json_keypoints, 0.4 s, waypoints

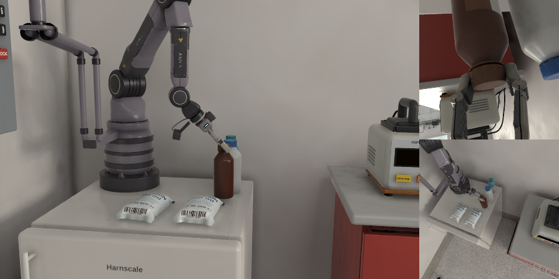R 337 -129 167, 63 22 -75, -33 94 1, 34. Camera 484 -1396 406, -15 97 -17, 99 15 0
{"arm": {"points": [261.7, -155.3, 256.9, 346.0, -154.3, 167.3, 328.2, -103.0, 167.6]}}

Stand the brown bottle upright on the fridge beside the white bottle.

{"arm": {"points": [261.9, -155.2, 244.4, 340.6, -138.0, 154.9, 334.0, -119.1, 155.0]}}
